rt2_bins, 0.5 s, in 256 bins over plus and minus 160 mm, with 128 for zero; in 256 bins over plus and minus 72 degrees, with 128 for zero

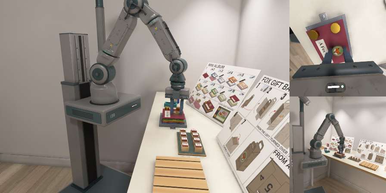R 464 71 55, -1 0 -100, 97 23 -1, 33. Base. Camera 791 -773 370, -50 83 -26, 86 52 0

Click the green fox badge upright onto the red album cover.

0 128 128 135 128 128 128 202 128 128 128
